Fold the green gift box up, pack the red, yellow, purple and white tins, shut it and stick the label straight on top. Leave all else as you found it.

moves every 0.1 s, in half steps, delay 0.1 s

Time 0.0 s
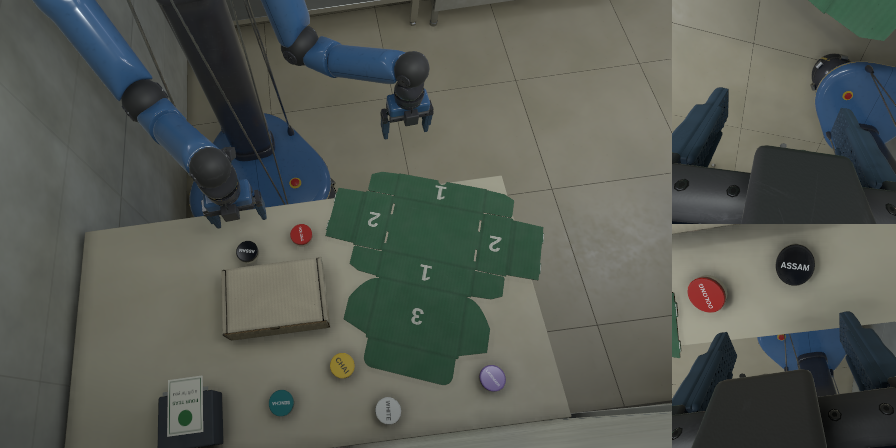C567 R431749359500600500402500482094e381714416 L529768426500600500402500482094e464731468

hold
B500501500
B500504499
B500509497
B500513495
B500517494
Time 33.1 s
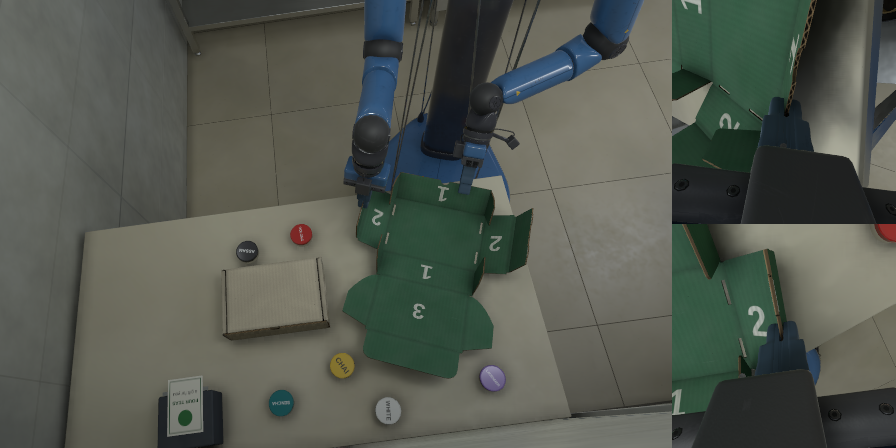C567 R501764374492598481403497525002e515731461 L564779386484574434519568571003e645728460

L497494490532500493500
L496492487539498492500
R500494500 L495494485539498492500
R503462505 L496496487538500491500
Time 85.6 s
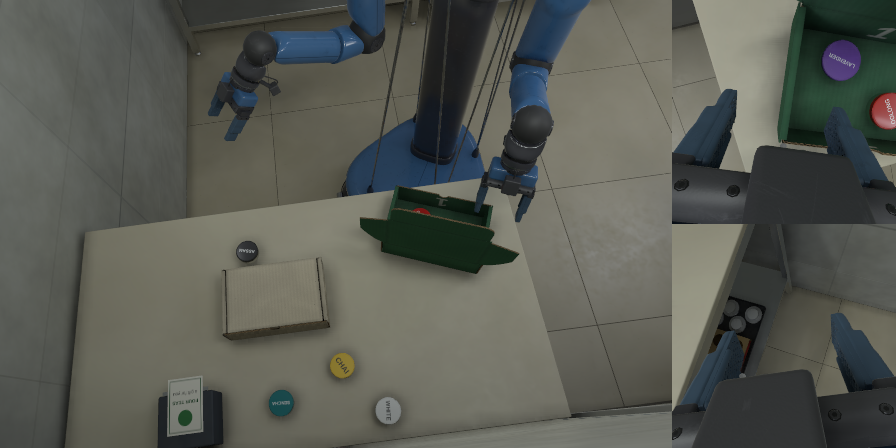C567 R412751423444574463445500583080e505741484 L577758362488591459404500529080e605740454

B501489529
B501485539
B501482547
L500498500 B502479555
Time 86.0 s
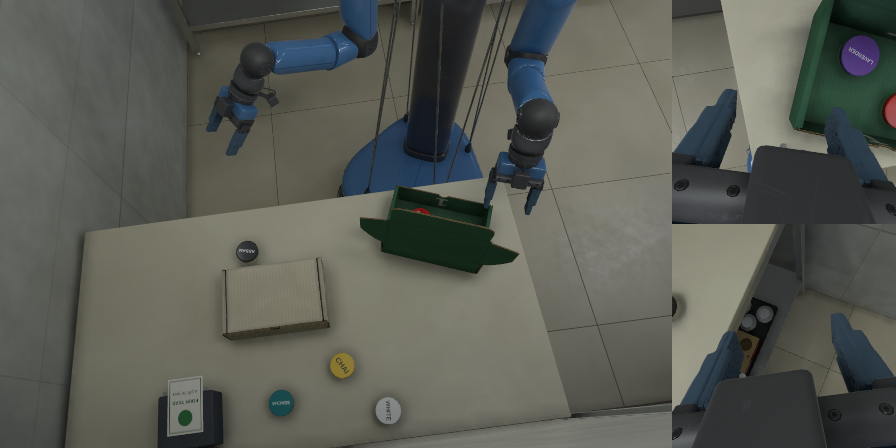C567 R413751410448574458437500577080e501741481 L584758366492591458402500519080e603740459

B502477561
B503475567
B503473571
B503472575
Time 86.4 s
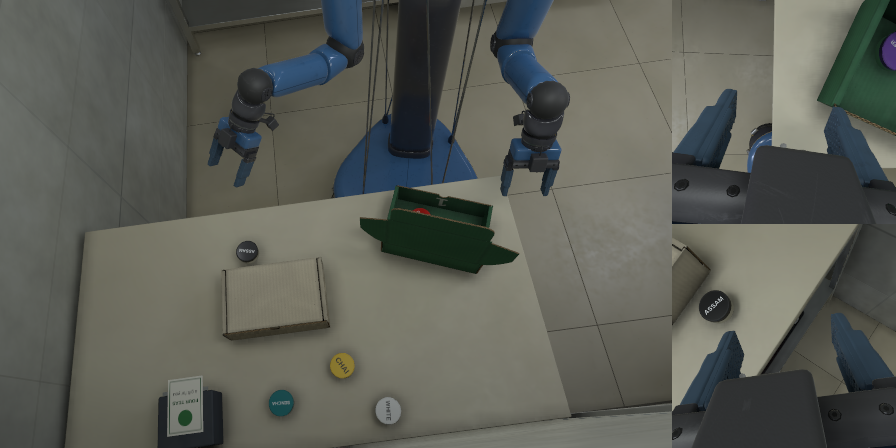C567 R419751385458574448423500563080e491741473 L595757376500591458400500500080e595740471

B503471577
B503471578
B503471577
B503472576
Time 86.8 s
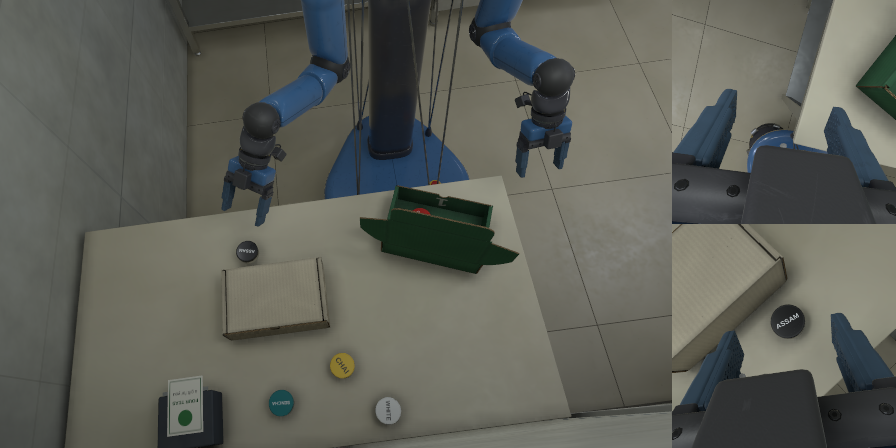C567 R433751358471575440410500543080e482741460 L606757391510591459403500476080e584740483

B503472573
B503474568
B503476563
B502479557
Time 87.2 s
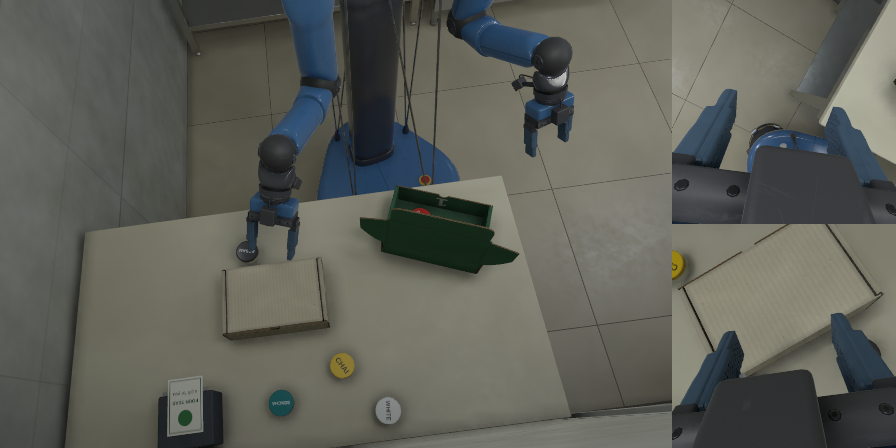C567 R451751336485575435402500522080e476741447 L612757406519591462411500455080e570740491

B502482550
B501485541
B501488533
B500491524
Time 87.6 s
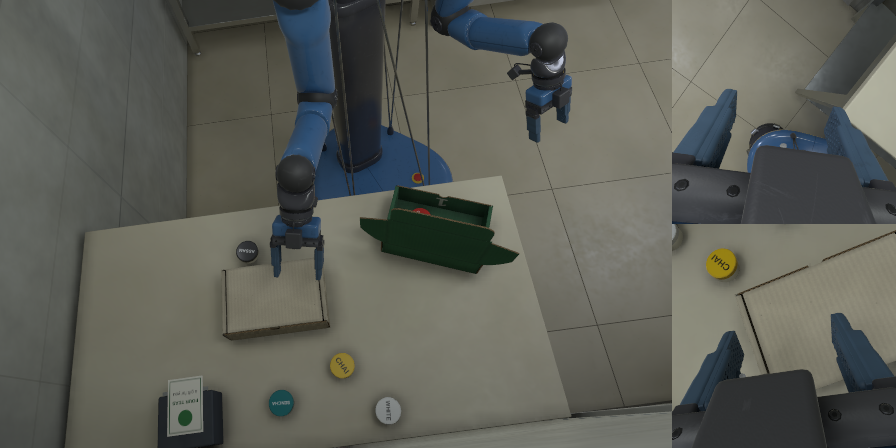C567 R466751324495575434400500507080e474741436 L615757417525591465418500442080e560740495

B500495513
hold
hold
hold
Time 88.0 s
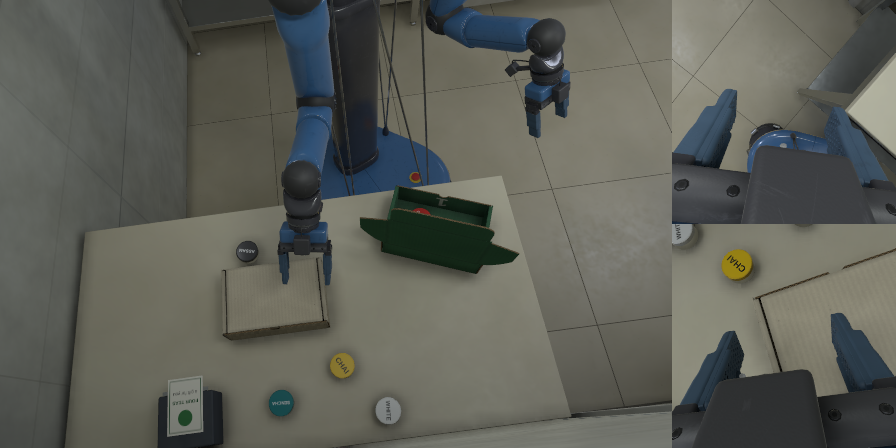C567 R469751322497575433400500504080e474741433 L615757420526591466420500439080e557740496

hold
hold
hold
R526512463497494499500
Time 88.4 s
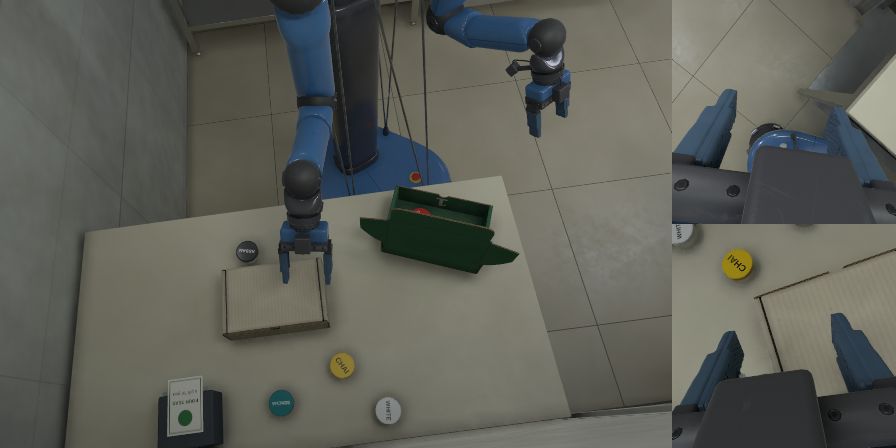C567 R469751322497575433400500504080e474741433 L615757420526591466420500439080e557740496

R553522425496486500500
R562526412494484501500
R563526411494486501500
R564526413496486500500
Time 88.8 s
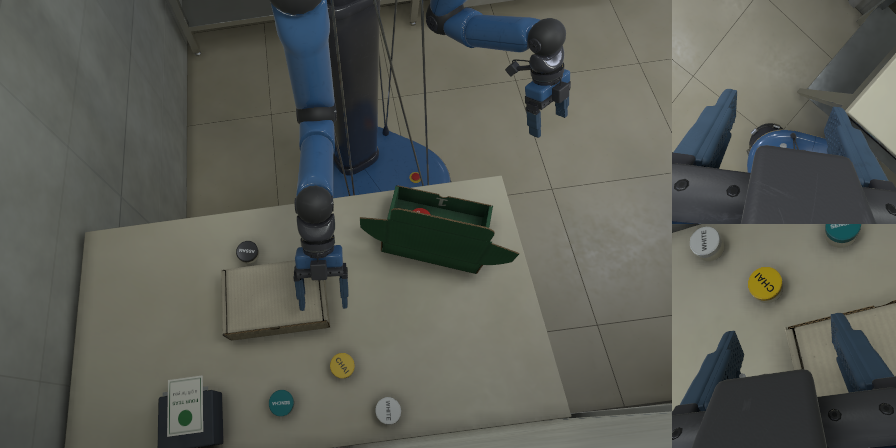C567 R480756306503572431400500495080e474741424 L615757420526591466420500439080e557740496

R563524416495488498500
R562524417496488497500
R561526415497490499500
R561526415500490500500
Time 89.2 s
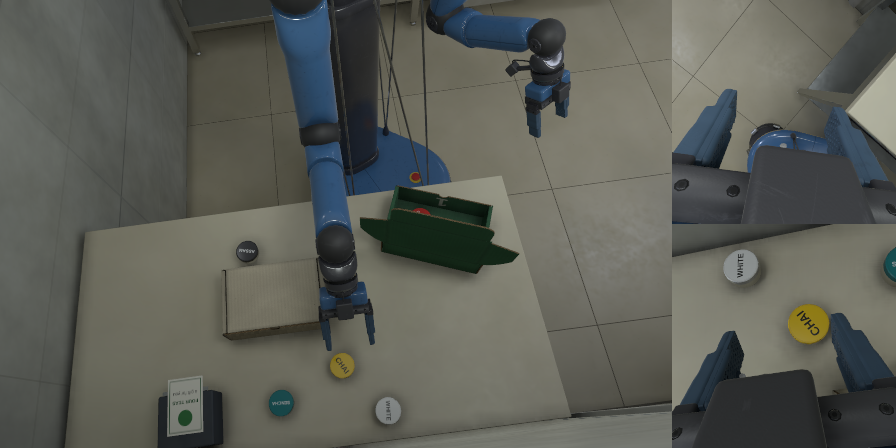C567 R494762287510570430401500486080e476739408 L615757420526591466420500439080e557740496

R561526415500490500500
R561526415503492501500
R556524424504492500500
R535514454
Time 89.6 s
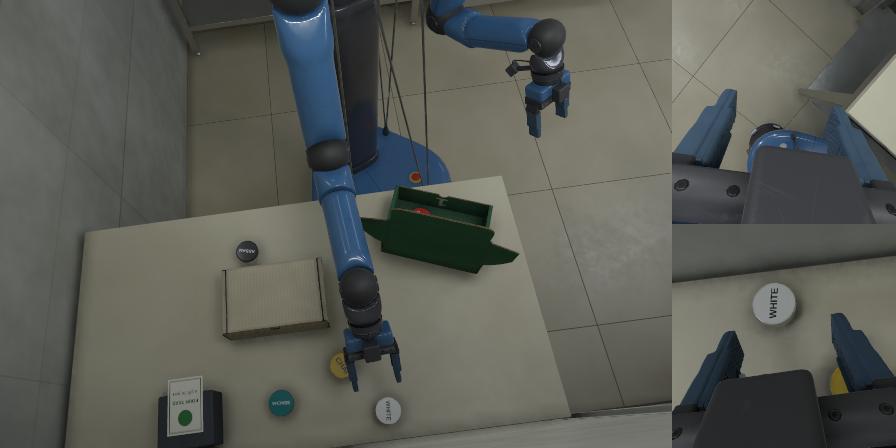C567 R507769268514572432402500480080e482732389 L615757420526591466420500439080e557740496

hold
R501498502500500500500
hold
R501504497
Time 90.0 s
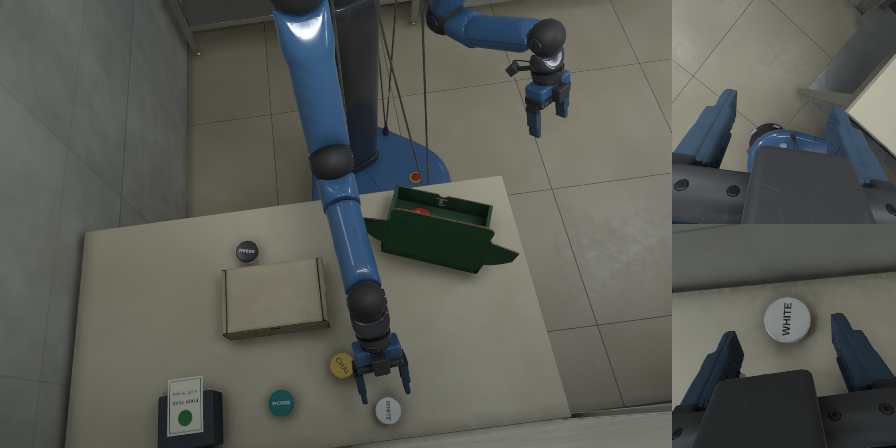C567 R510770265515572432402500478080e484728383 L615757420526591466420500439080e557740496

R503534479
R507568459
R507568459
R506550471
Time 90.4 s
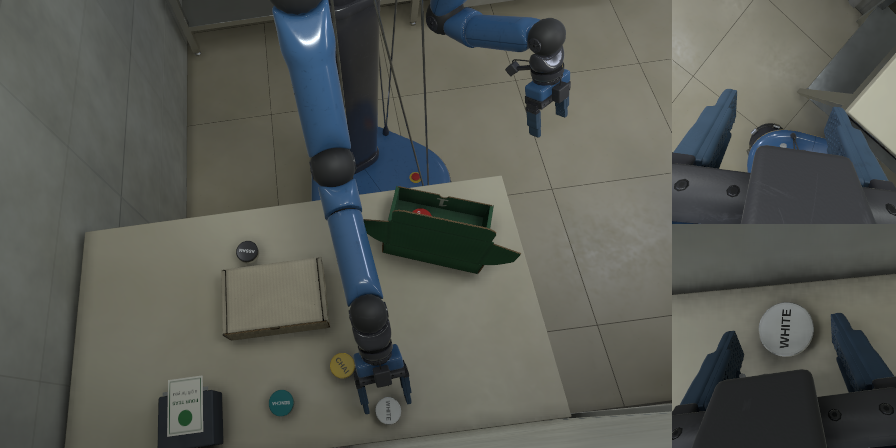C567 R511780259515572432402500478080e485725377 L615757420526591466420500439080e557740496

R504530480500500500460
R501510493500500500460
R500498500500500500460
R499498503
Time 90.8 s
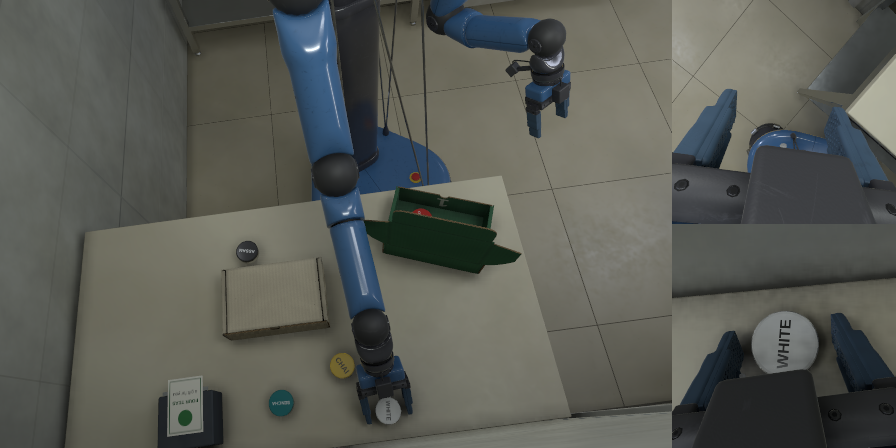C567 R512785255515572432402500478080e487719370 L615757420526591466420500439080e557740496

hold
R500500500500500500460
R500500500500500500490
R500500500500500500490
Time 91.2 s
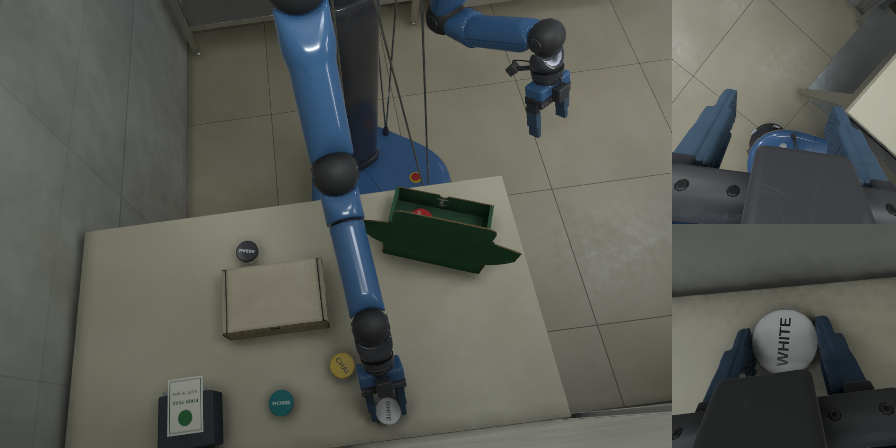C567 R512785256515572432402500478054e487719370 L615757420526591466420500439080e557740496

R500500500500500500490
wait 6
R501500502
hold
hold
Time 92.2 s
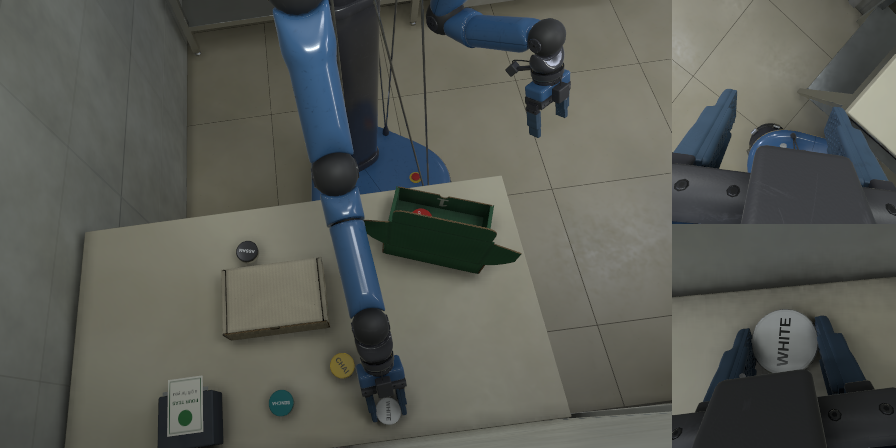C567 R512785256515572432402500478054e487719370 L615757420526591466420500439080e557740496

hold
R500470500
R499438503
R496412515504504500500
R490400534512508501500
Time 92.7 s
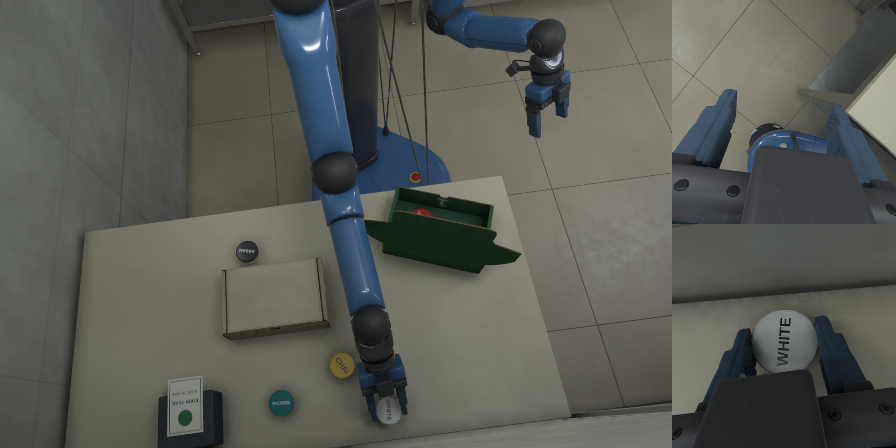C567 R512778256515572432402500478054e486721373 L615757420526591466420500439080e557740496

R476414561514508502500
R463442585514508502500
R451472600513510500500
R445490607513510500500
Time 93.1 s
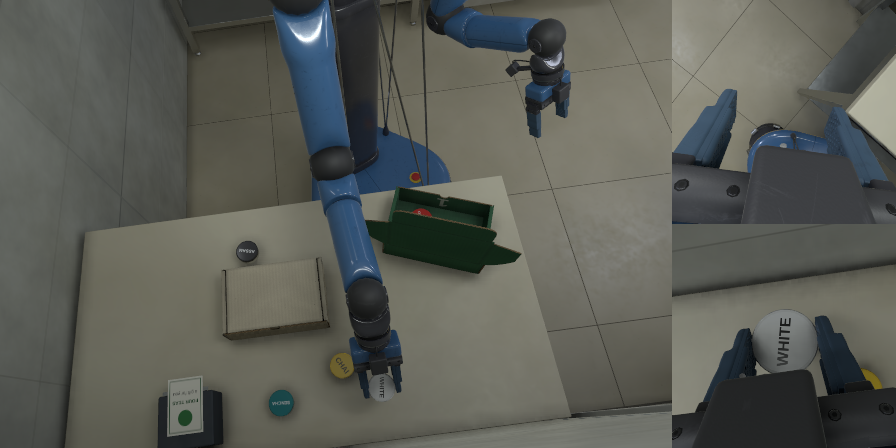C567 R507761269511578439401501484054e484728382 L615758420526591466420500439080e557740496

R444498609514510502500
R446498609514508502500
R446500609514508502500
R445500611514510502500
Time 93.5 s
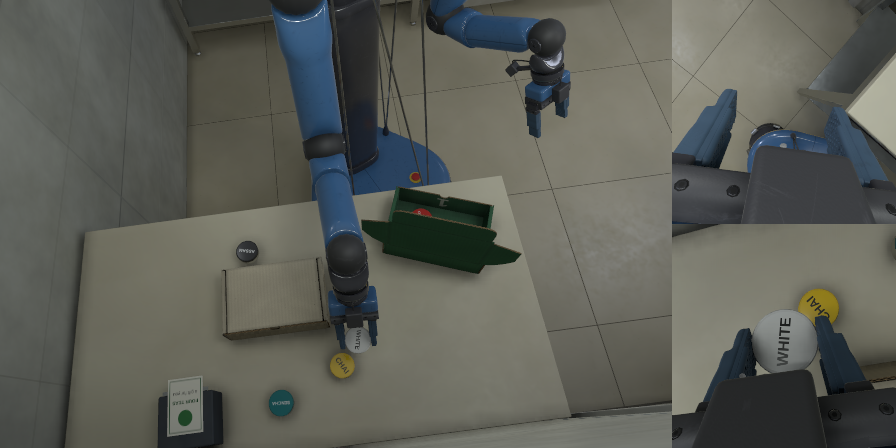C567 R495759293506584446400502491054e479736399 L615757420526591466420500439080e557740496

R445498611514510502500
R444498609514510502500
R444500609514508502500
R449500610516508501500
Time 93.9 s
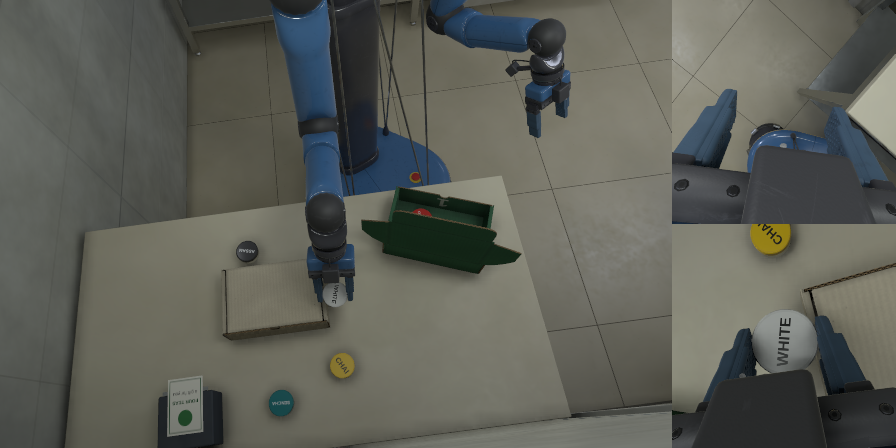C567 R483758318502589455400501499054e475741416 L615757420526591466420500439080e557740496

R457500612516510501500
R471500614514508502500
R515504604507498501500
R558506592503490501500
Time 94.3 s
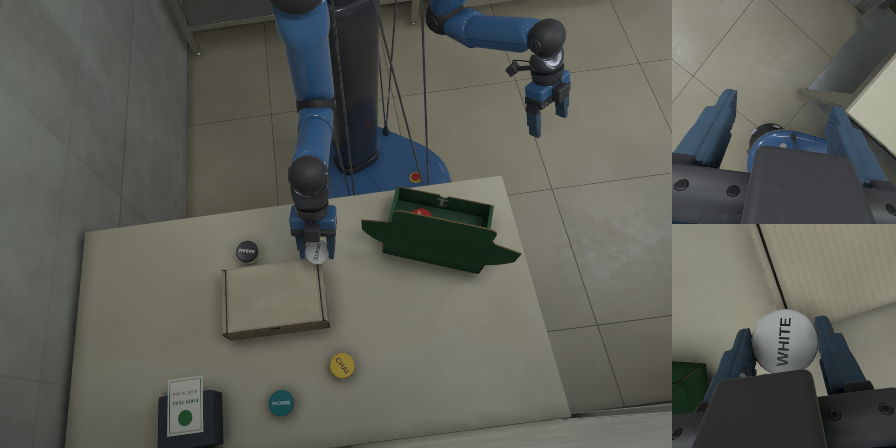C567 R474758342499593465400500505054e474741433 L615757420526591466420500439080e557740496

R586508580503484501500
R597510571502482499500
R602510564501482497500
R603510556499484498500
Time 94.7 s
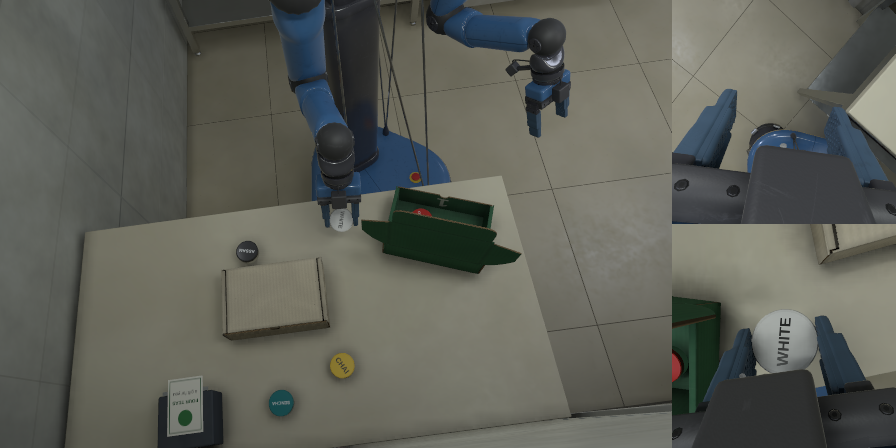C567 R491759361501594466400499494054e467739449 L615757420526591466420500439080e557740496

R606504531491494500500
R608498503482508500500
R603492465473524500500
R596488437462536501500
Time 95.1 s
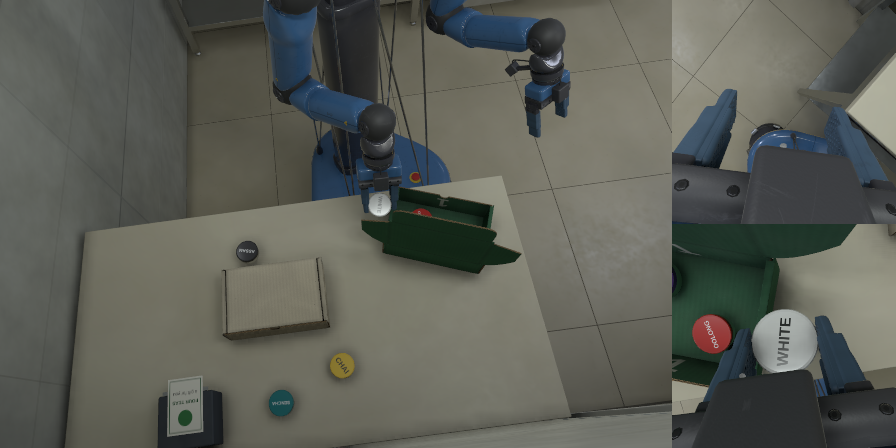C567 R513760368502591459400498491054e459739442 L615757420526591466420500439080e557740496

R579512435456542501500
R557550448458542500500
R531586472471526501500
R507608492
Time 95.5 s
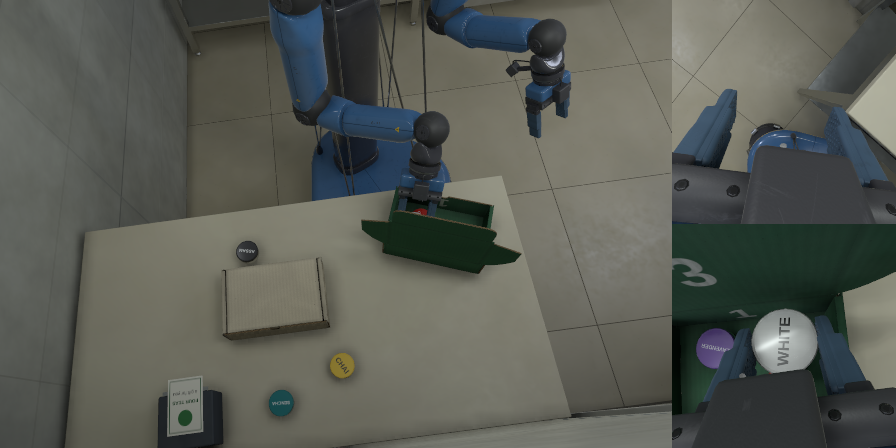C567 R531764355484575436403499523054e472742429 L616758420526591466420500439080e557740496

R497592499
R496562502
R498532501502500499500
hold
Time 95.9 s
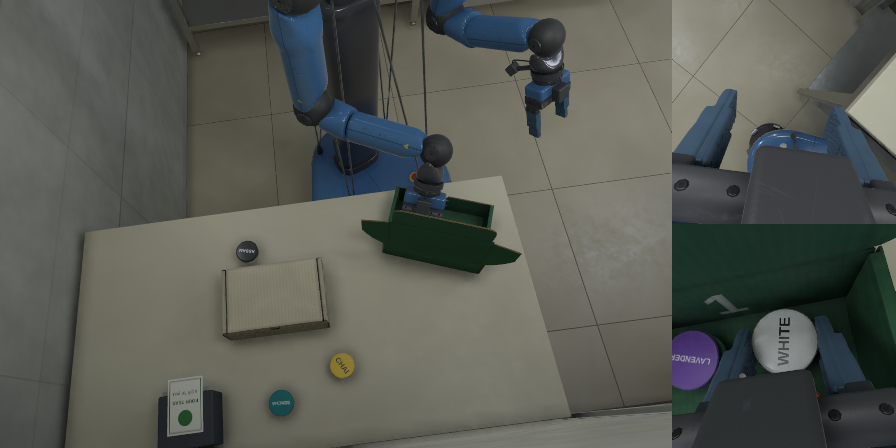C567 R532783354482572433403500526054e471742430 L615757420526591466420500439080e557740496

hold
hold
R498500501500500500512
hold
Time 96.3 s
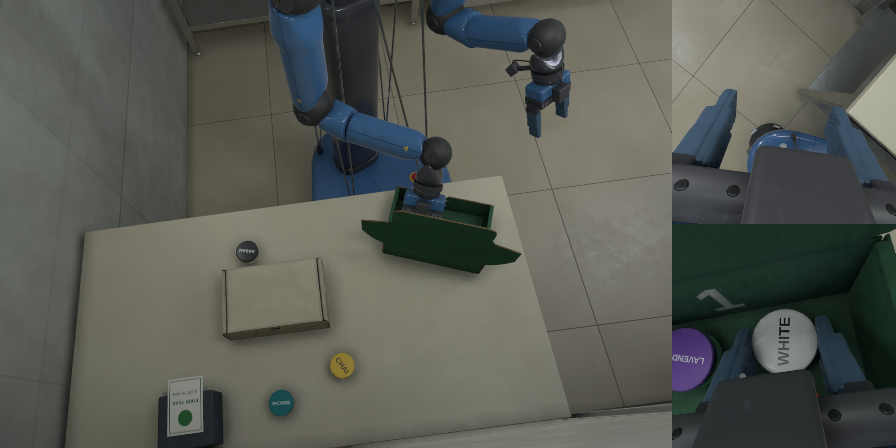C567 R532784354482572433404500526054e471742430 L615757420526591466420500439080e557740496

hold
hold
hold
hold
R500496500
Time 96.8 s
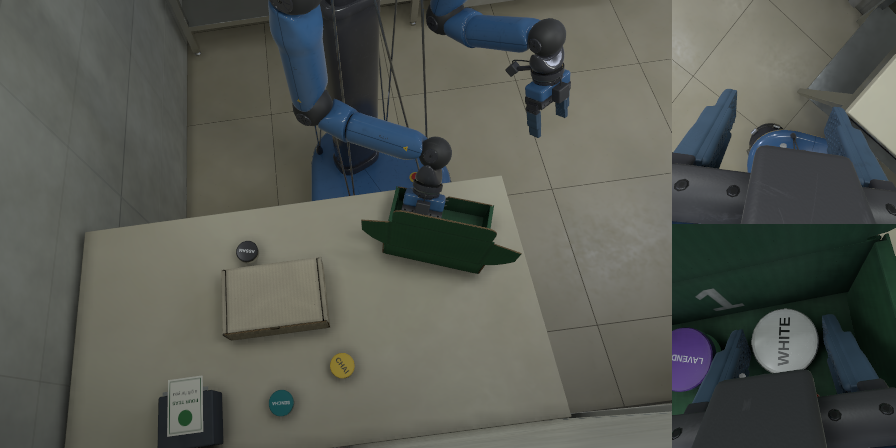C567 R532784354482572433404500526066e471742430 L615757420526591466420500439080e557740496

R500464500
R500426500499500498500
R501402502499494489500
R495394504497486479514
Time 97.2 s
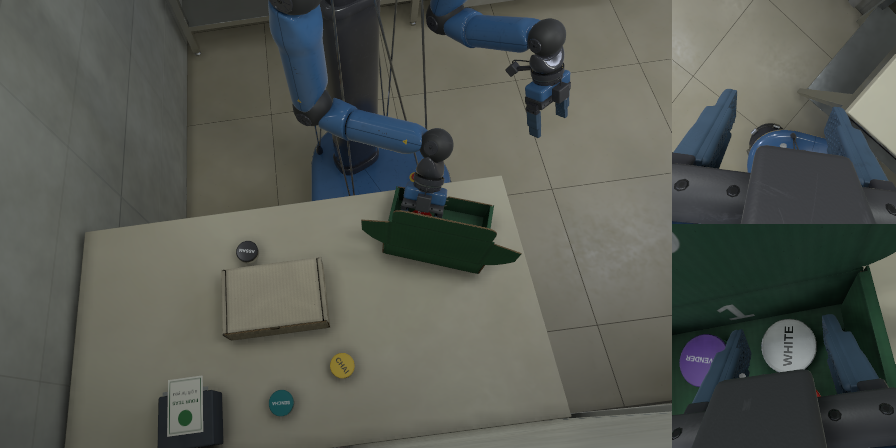C567 R532773354484572433403502525066e471742430 L615757420526591466420500439080e557740496

R461418521499482485500
R422456540505482497500
R400484551510484506500
R394500556513486514500
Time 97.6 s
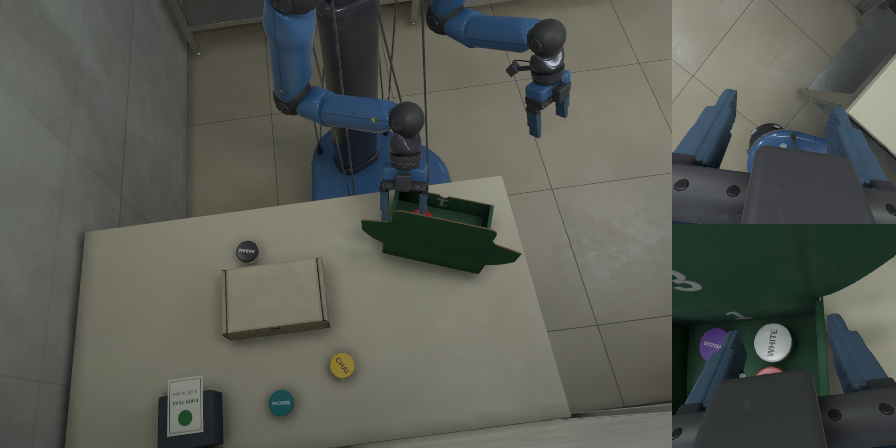C567 R521758361498575434401509513080e459740437 L615758420526591466420500439080e557740496

R394508556517490516500
R392510553519496515500
R391508531516512510500
R389506505512528507500
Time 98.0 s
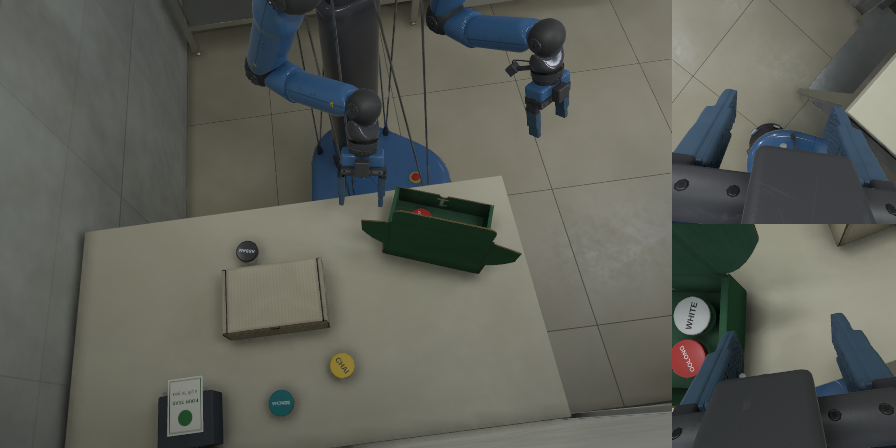C567 R496760372493582444400497508080e442732454 L615757420526591466420500439080e557740496

R409504469507534501500
R431502431500534496500
R449502405496528495500
R460500390496518497500
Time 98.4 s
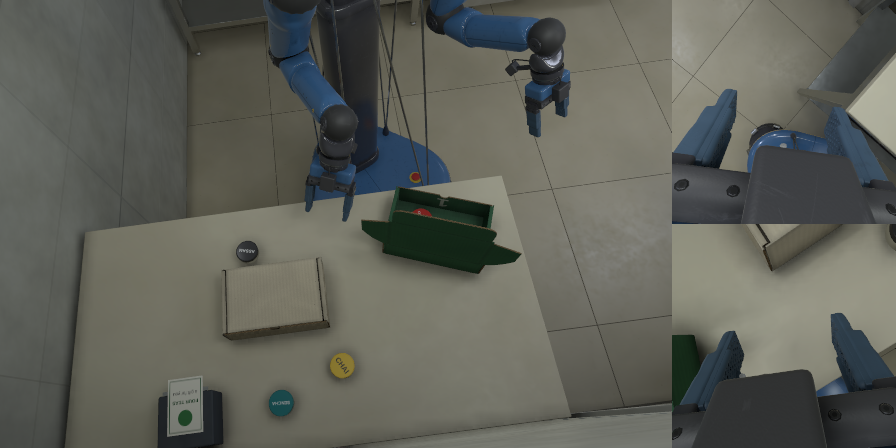C567 R478761363482584450405498531080e457732465 L615757420526590466420500439080e557740496

R473500382496506497500
R491498377495494498500
R509498378497484499500
R523498379499478498500
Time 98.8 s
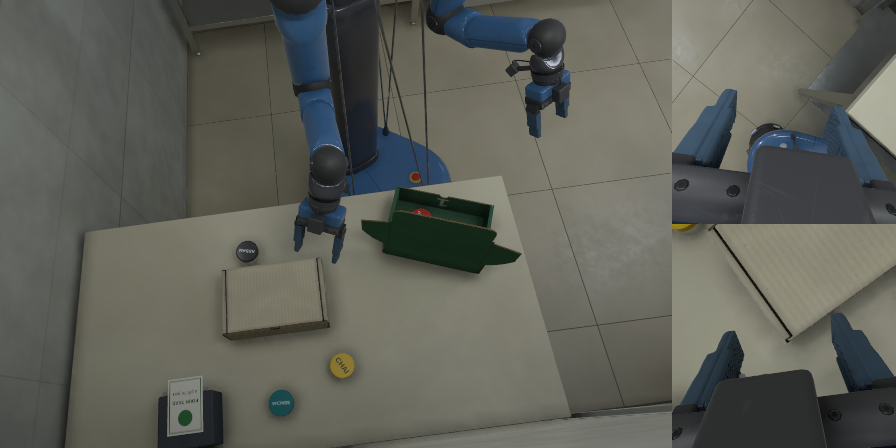C567 R474761337483584448405501532080e471740445 L615757420526591466420500439080e557740496

R532498380500476500500
R535498380501474502500
R535500380504472500500
R534504383506472499500
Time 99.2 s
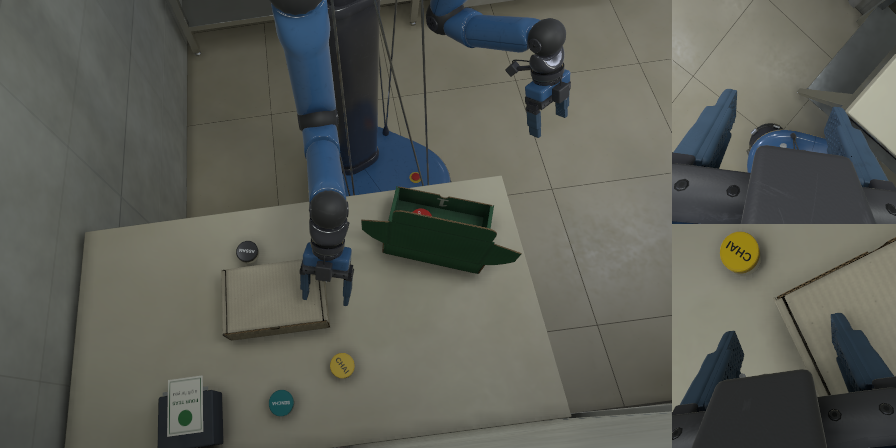C567 R480761311493584447401500514080e475741420 L615757420526591466420500439080e557740496

R532516388513472500500
R528538397522472500500
R521538425520480499500
R512518465509490500500
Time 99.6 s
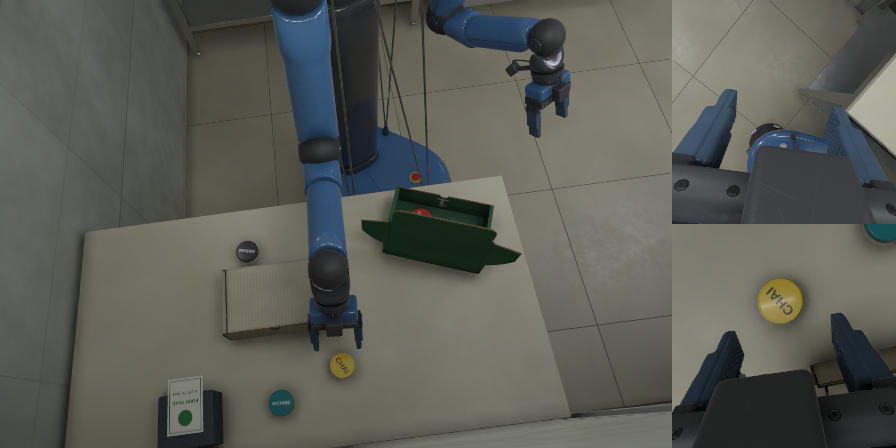C567 R486767288503590457400500493080e477734393 L615757420526591466420500439080e557740496

hold
R503496501500500500500
hold
hold
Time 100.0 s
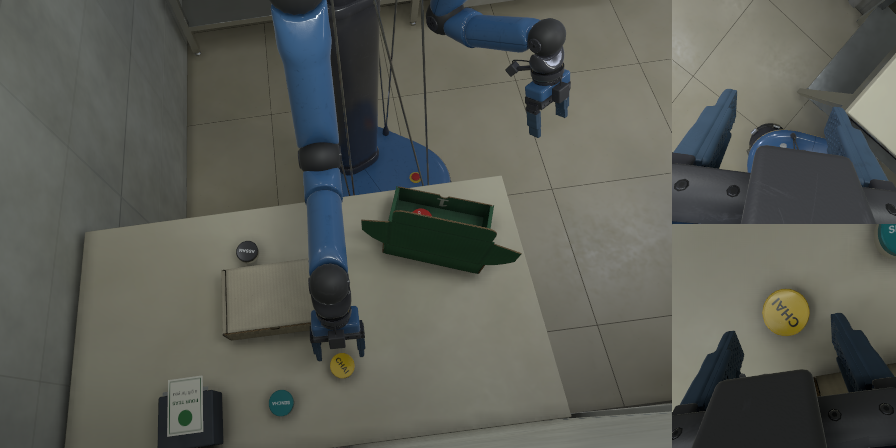C567 R487768286503591460400500491080e477732387 L615757420526591466420500439080e557740496

hold
hold
R500500500
R500500500
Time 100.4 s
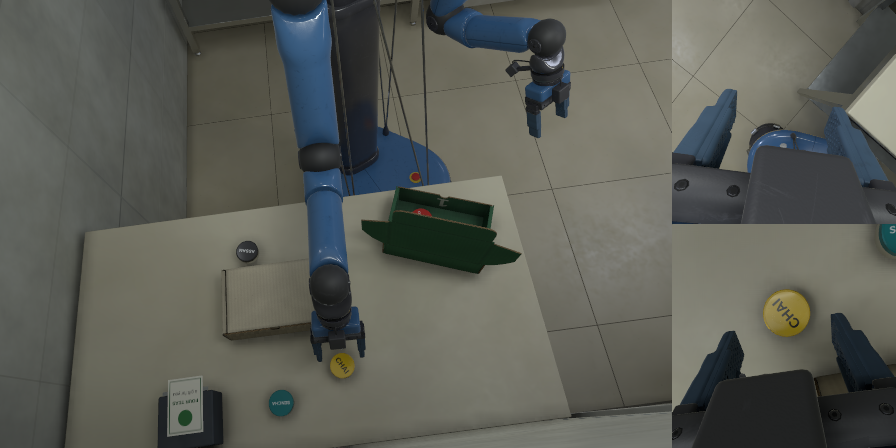C567 R487768285503591460400500491080e477732387 L615757420526591466420500439080e557740496

hold
hold
hold
R501550484
R502596472
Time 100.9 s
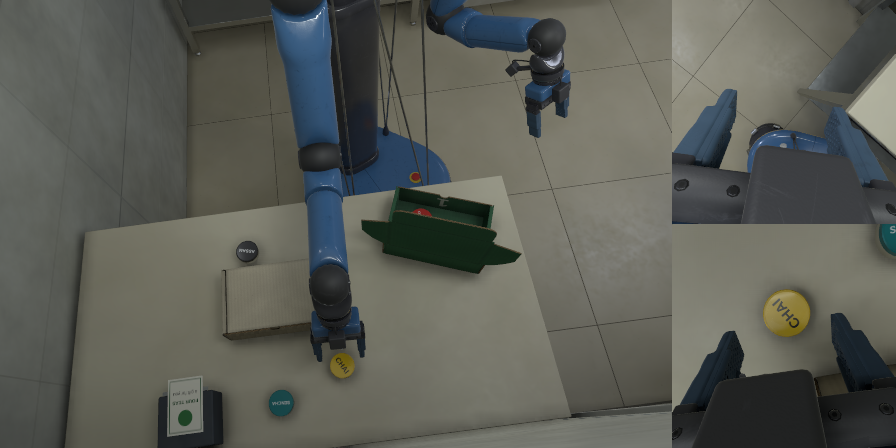C567 R487768285503591460400500491080e478731387 L615757420526591466420500439080e557740496

R501586475
R500550482499500498460
R499524494499500498460
R500506500498500501460
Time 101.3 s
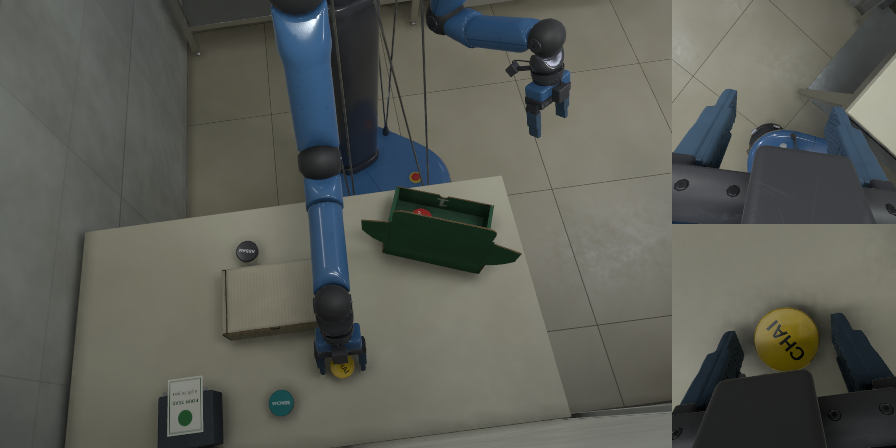C567 R487785280504592460400500491080e478730383 L615757420526591466420500439080e557740496

R501498502498500501460
R500498500500500500460
R500500500500500500490
R500498500500500500490
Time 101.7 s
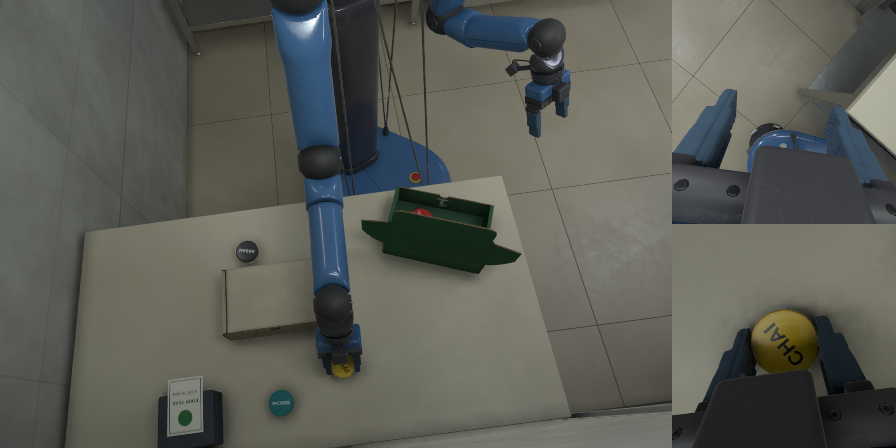C567 R487786280504591459400500491054e478730384 L615757420526591466420500439080e557740496

R500498500500500500490
hold
hold
hold
hold
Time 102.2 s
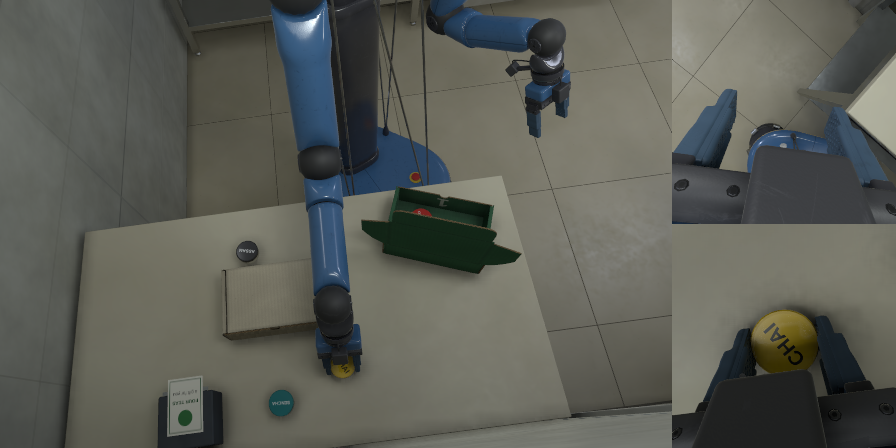C567 R487786280504591459400500491054e478730384 L615757420526591466420500439080e557740496

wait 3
R499498503
hold
R500498500
R500498500
hold
